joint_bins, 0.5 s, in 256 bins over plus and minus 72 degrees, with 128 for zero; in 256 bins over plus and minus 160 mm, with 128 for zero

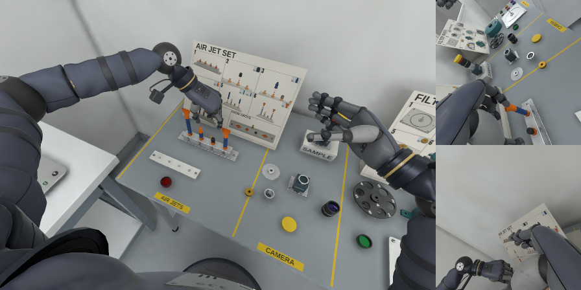R joints 4 18 4 140 -116 61 -109, 430 -87 1225, 8 100 -3, 100 -8 -6, 96, tips 15 -12 123, 21 106 124, 4 106 125, -13 107 122, -28 104 102. L joints 75 50 -82 94 108 -63 -59, 523 165 1030, 8 1 -100, 6 100 2, 36, tips 15 -12 125, 15 -82 126, 6 -44 74, -9 -40 66, -22 -40 58. Torso joints 799. Base. Head 16 54. Camera 121 20 1501, 56 16 -81, 27 -96 0

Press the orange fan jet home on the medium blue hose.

128 128 128 128 128 128 128 255 128 128 128 128 128 128 128 128 128 128 128 128 128 128 128 127 167 134 156 121 141 134 95 128 128 128 128 128 128 128 128 128 128 128 128 129 129 129 128 128 128 128 128 128
